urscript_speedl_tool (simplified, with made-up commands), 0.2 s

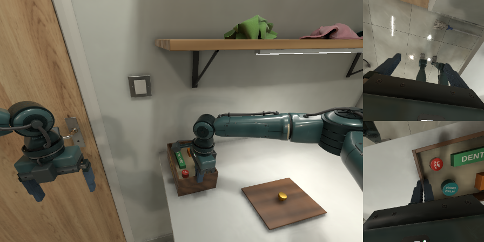R 62 434 398, -4 100 0, -26 -1 97, 6. L -299 347 275, 0 100 -1, 97 0 24, 110. Base. Camera 509, 0 46 89, 100 0 0

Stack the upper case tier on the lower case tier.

right: speedl(in_tool([-0.001, 0.002, 0.010, 0.07, 0.00, 0.00]), a=5)
right: rq_move(207)
left: speedl(in_tool([0.000, 0.000, 0.000, 0.00, 0.00, 0.00]), a=5)
left: rq_move(0)
set_base([0.000, 0.000, 0.00])
